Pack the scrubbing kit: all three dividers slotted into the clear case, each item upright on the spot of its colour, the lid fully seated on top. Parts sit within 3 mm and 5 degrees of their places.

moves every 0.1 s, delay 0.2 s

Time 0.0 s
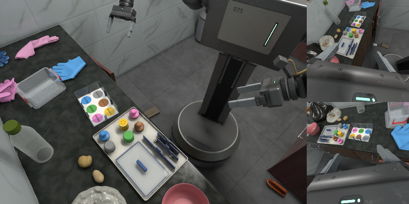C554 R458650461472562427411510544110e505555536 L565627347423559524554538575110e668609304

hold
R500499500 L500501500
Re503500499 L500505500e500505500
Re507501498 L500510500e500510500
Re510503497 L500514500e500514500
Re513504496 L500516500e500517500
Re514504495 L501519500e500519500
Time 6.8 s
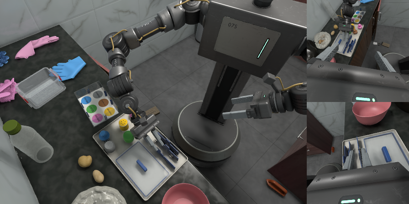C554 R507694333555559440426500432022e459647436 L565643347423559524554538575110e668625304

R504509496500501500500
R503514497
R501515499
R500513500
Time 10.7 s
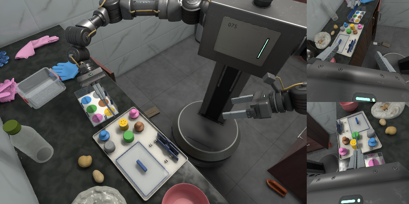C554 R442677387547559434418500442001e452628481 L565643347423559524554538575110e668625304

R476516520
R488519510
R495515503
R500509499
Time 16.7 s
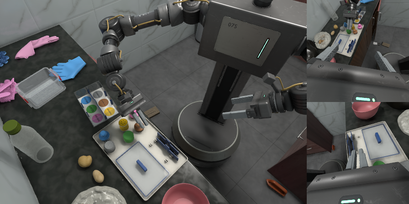C554 R497685349553559439424500435010e454643452 L565643347423559524554538575110e668625304

R539508474500498500500
R529515481
R516518490
R506515496
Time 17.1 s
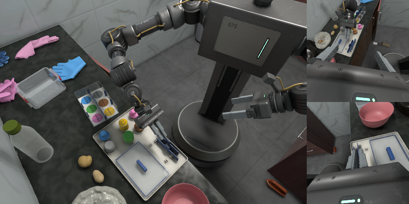C554 R514687338555559441427500432010e459648438 L565643347423559524554538575110e668625304

R500510500
R499505501
hold
hold
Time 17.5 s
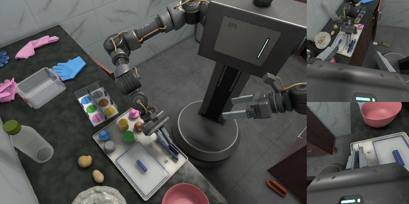C554 R516692336555559441427500432010e460650436 L565643347423559524554538575110e668625304

R500500500
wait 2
R501503499
R502506498
R503508497501500500500
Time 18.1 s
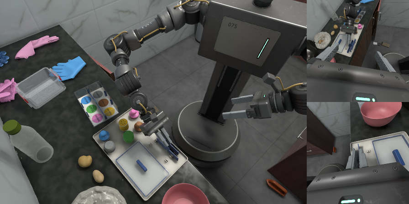C554 R516693336555559441427500432010e460651436 L565643347423559524554538575110e668625304

R502508498
R502509499
R501509500
R500509500
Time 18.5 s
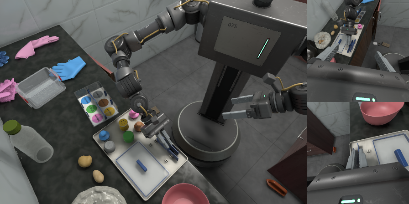C554 R517696335555559441427500432010e461652435 L565643347423559524554538575110e668625304

R499508500
R500508500
R500507500
R500505500
